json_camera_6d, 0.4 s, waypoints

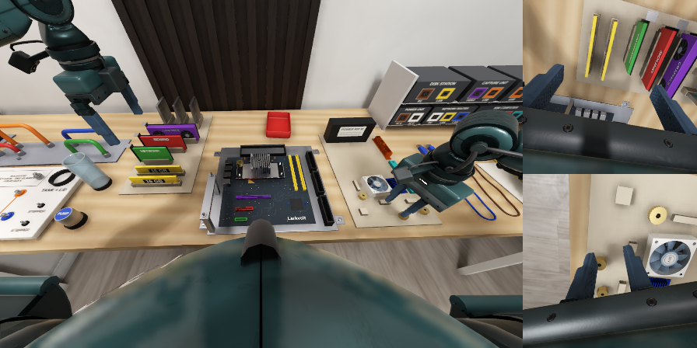R 335 75 425, 0 64 77, -41 -70 59, 34. L -318 -119 407, 0 64 76, -3 -76 64, 110. Base. Head 0 50. Camera 427, 0 -64 -77
{"right": {"position": [0.335, 0.075, 0.425], "rotation": [-0.913, 0.312, -0.262, -0.408, -0.700, 0.586], "gripper": 0.034}, "left": {"position": [-0.318, -0.119, 0.407], "rotation": [-1.000, 0.023, -0.015, -0.027, -0.764, 0.644], "gripper": 0.110}, "base": [0.000, 0.000, 0.000], "head": [-0.002, 0.872]}

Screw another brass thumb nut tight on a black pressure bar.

{"right": {"position": [0.365, 0.087, 0.422], "rotation": [-0.854, 0.401, -0.332, -0.521, -0.654, 0.548], "gripper": 0.034}, "left": {"position": [-0.318, -0.119, 0.407], "rotation": [-1.000, 0.021, -0.016, -0.027, -0.775, 0.632], "gripper": 0.110}, "base": [0.000, 0.000, 0.000], "head": [-0.002, 0.872]}
